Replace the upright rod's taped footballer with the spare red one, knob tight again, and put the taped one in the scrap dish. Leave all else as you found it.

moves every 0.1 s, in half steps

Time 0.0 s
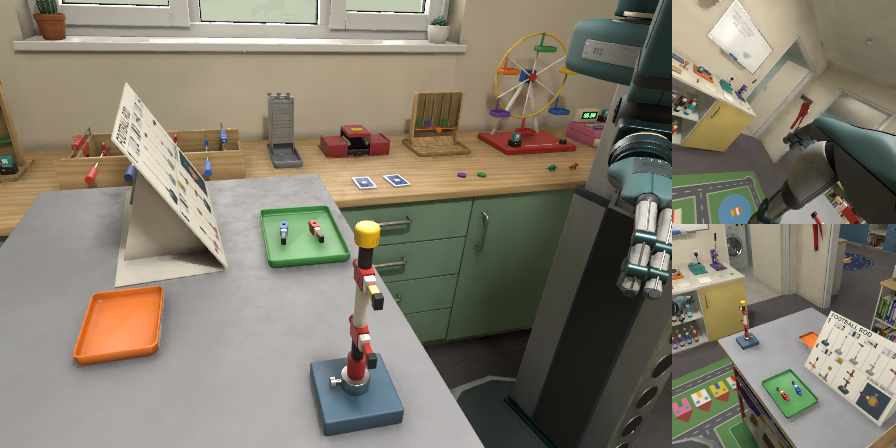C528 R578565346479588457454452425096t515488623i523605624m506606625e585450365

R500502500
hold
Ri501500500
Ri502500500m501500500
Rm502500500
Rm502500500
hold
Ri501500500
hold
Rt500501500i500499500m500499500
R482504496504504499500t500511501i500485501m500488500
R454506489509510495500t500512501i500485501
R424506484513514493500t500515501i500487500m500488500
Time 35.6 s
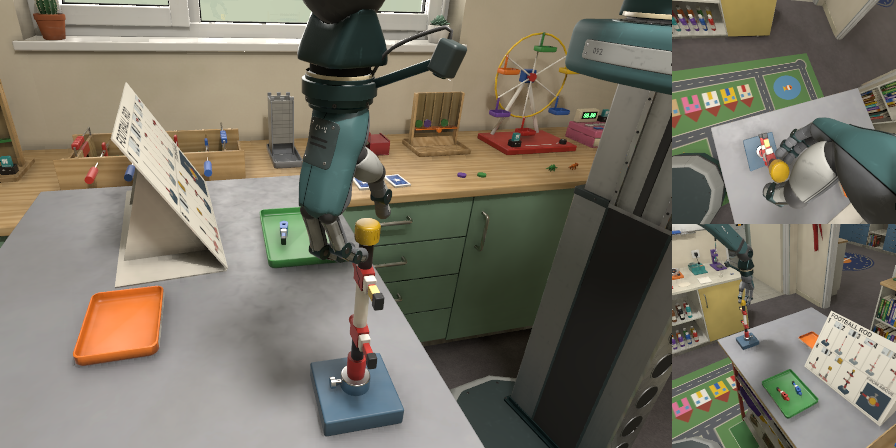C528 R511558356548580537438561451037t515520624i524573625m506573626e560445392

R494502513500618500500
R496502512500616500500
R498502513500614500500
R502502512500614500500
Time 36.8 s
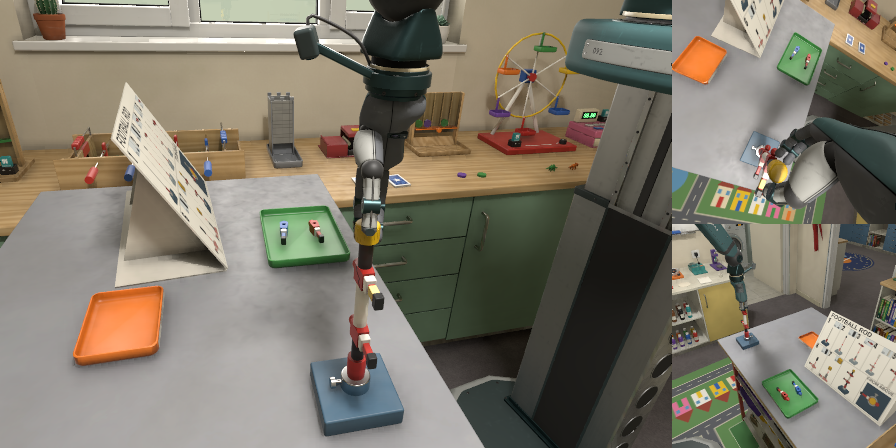C528 R511558358488580441516560578037t515520624i524573625m506573626e566433397

R509502497500596500500
R509502495500584500500
R506504498499560498500t500505500i499496500m500495500
R502504499502528499500
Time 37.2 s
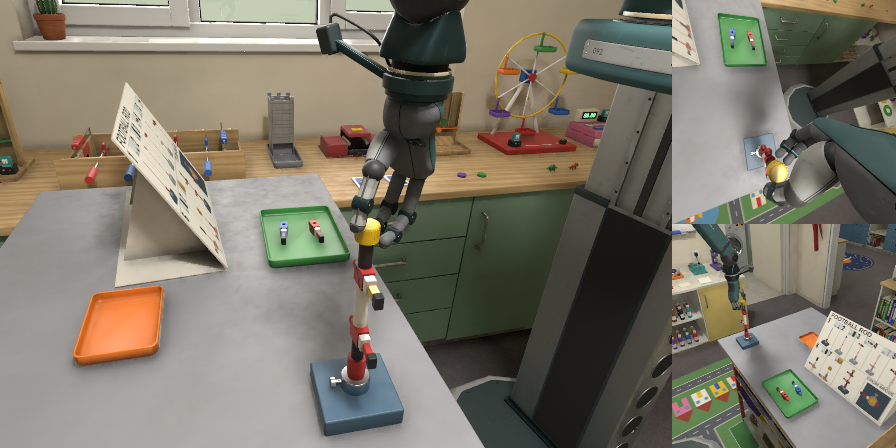C528 R512558357460580455553560559033t515522624i524571625m506571626e568432395

Rt500505500i500496500m500494500
R500502500500500500500t500499500i500496500m500494500
Rt500499500i500496500m500495500
Ri500496500m500494500
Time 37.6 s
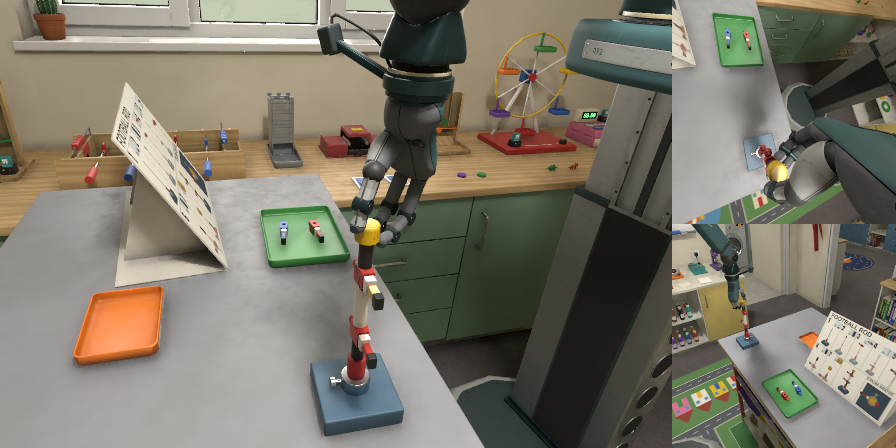C528 R512558358459580456554560559027t515522625i524565625m506564626e568433395

Ri500496500m500500499
Ri500495500
Rt500505500i500499500m500497499
Rt501509499i499498499m500493499
Rm500494499
Rt501509498i499496499m500494498
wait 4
R494502502500472500500
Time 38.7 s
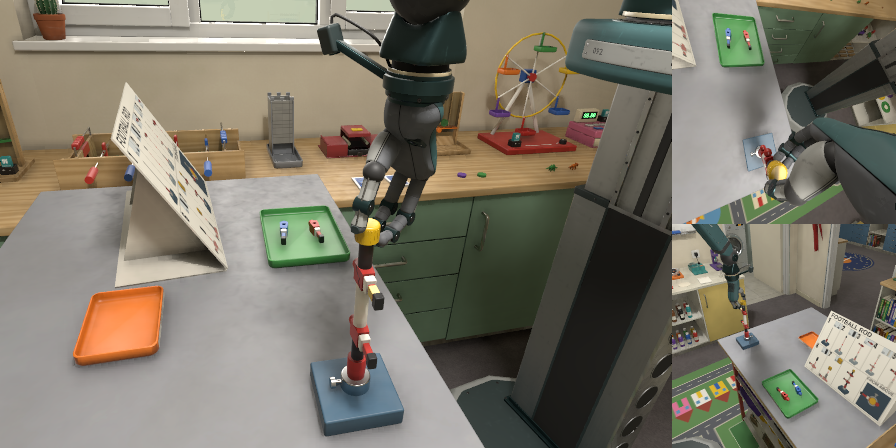C528 R512558357459580455554560559025t515524625i524564625m506564626e568433395

R491502503500440500500
R489502504500418500500
R486502503500406500500t499509498i500495498m500493497
R485502501500400500500t499510497
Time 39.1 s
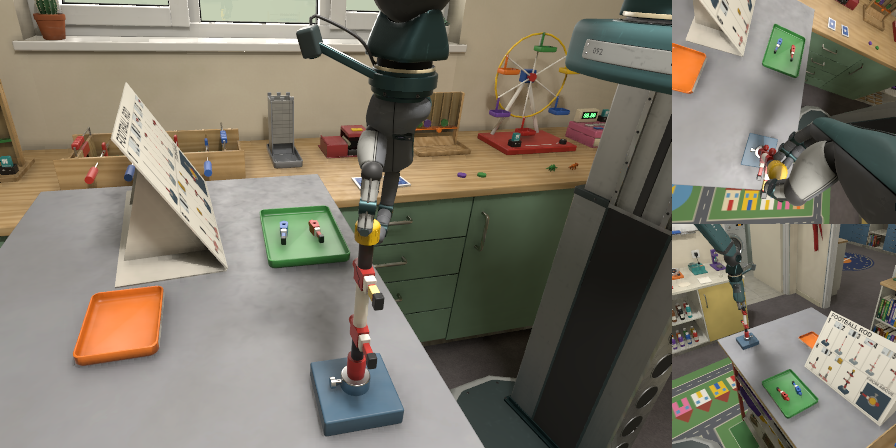C528 R511558358489580441516560579025t516525624i524564625m506564626e566433397

R487502498498400501500t499511497m500492497
R486502496498398501500i499495499
R487500494498396501500t500510498
R488500491500394500500
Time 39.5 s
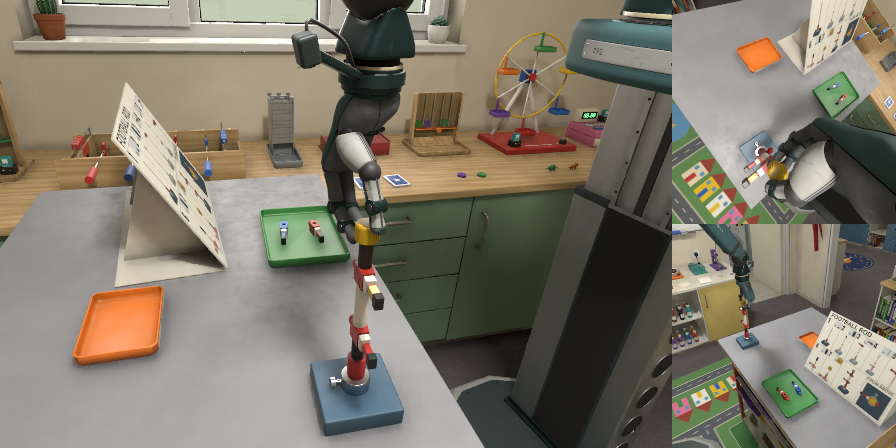C528 R510558358532580449458560568024t515525624i524564625m506564626e563436398

R492502490498394501500
R493502487498392501500
R495502487498390501500
R499500485500390500500
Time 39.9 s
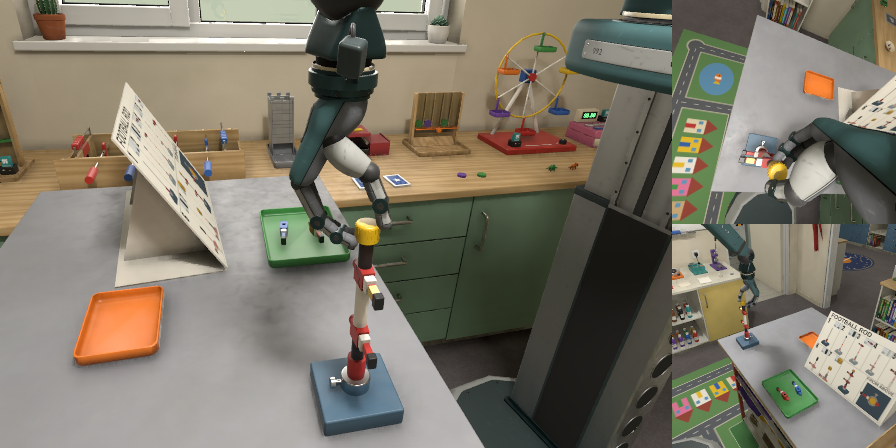C528 R510558357559580487422560517024t515525624i524564625m506564626e560441396

R504502486500388500500
R506502487500386500500
R509500488500386500500
R511502490500386500500
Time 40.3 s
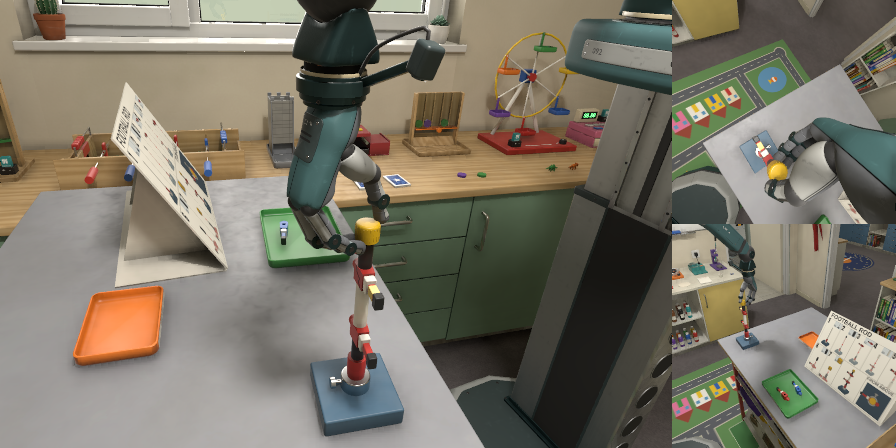C528 R510558356549580534435560454024t515525624i524564625m506564626e560445392

R514502493500384500500
R515502495500386500500
R516502498500386500500
R516502503500386500500
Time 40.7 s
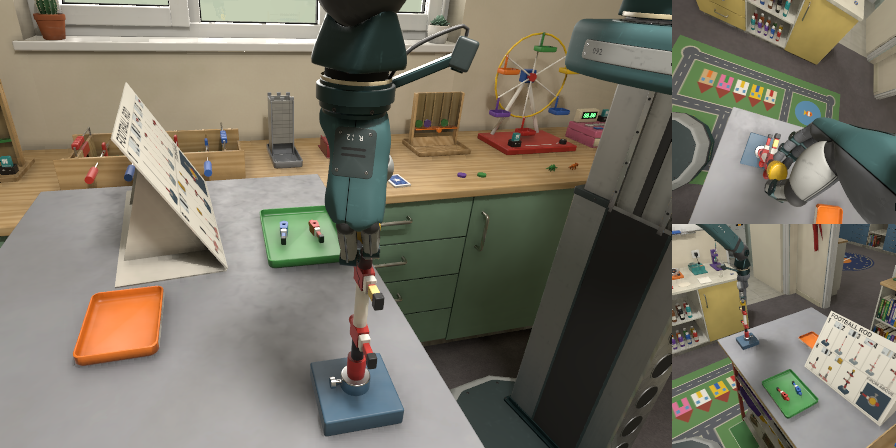C528 R510558355513580558482560422024t515525624i524564625m506564626e563444389

R517502505502386499500
R515502507502386499500
R512502511502388499500
R510502511502390499500
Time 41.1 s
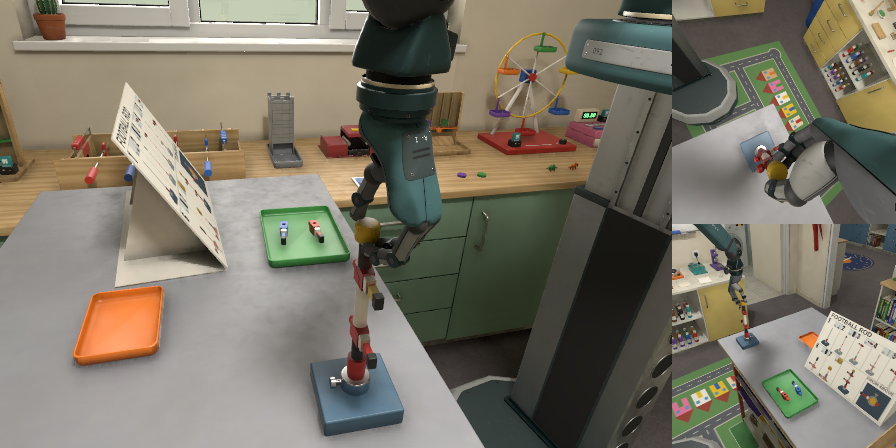C528 R512558356460580545552560439024t515525624i524564625m506564626e566440388

R507500514502394499500
R505500513502406499500t500508498i500497499
R501502510500424500500t500505499i500498500m500495498
R500502506500456500500t500502500i500499500m500498499
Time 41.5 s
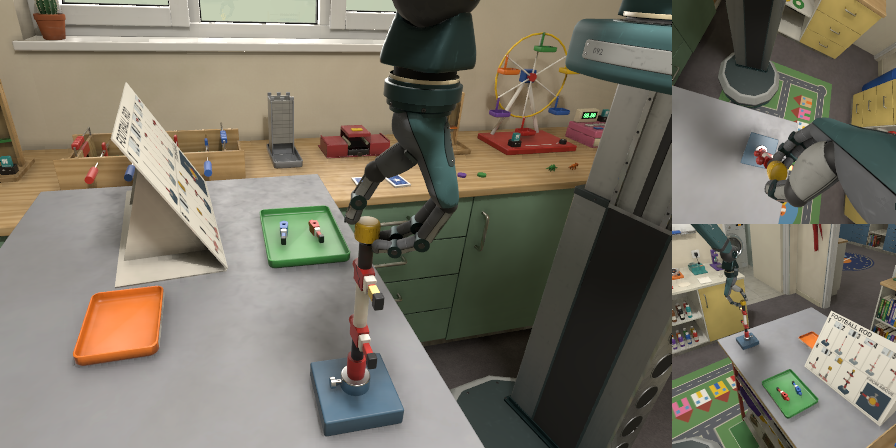C528 R512558356440580510578560487025t515524624i524564625m506564626e568436390

Rt500499500i500501500m500501500
Rt501497500i500503500m500503500
Rt501495500i500505500m500505500
Rt501494500i499509500m500510500
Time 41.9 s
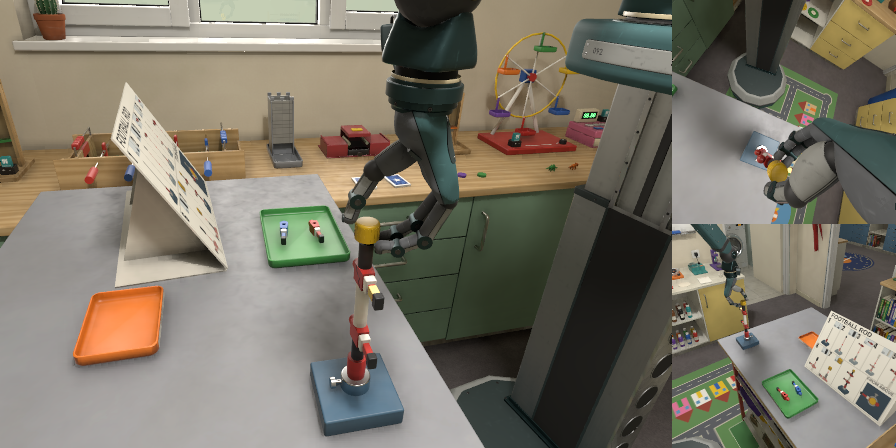C528 R512557356440580506579560492029t515522624i524566625m506566626e568435390

Rt500498500i499507500
Ri500504500m500504500
R500502500500504500500t500502500
R499502498500524500500
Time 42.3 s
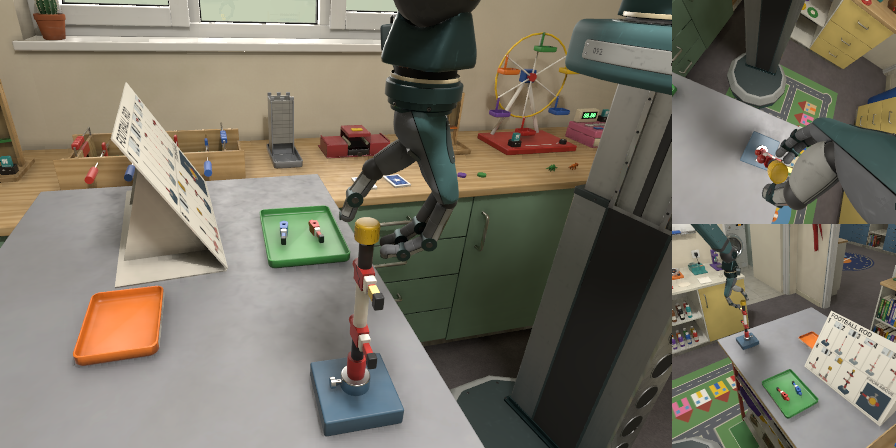C528 R512557357440580507579560491040t515519624i524574626m506574626e568436390

R498502494500550500500
R497502491500572500500
R495504491500584500500
R494502494500590500500
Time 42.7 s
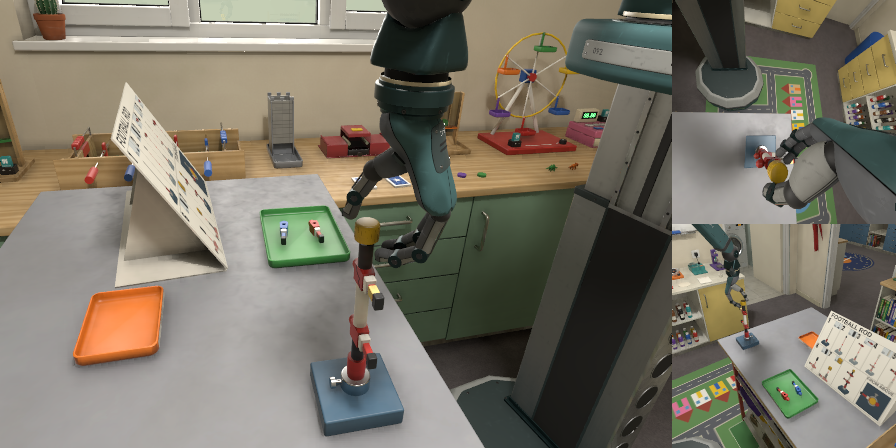C528 R512558356450580533566560456039t515520624i524574626m506574626e567439389

R492502494500594500500
R492502494500594500500
R490502495500592500500
R491502499500584500500
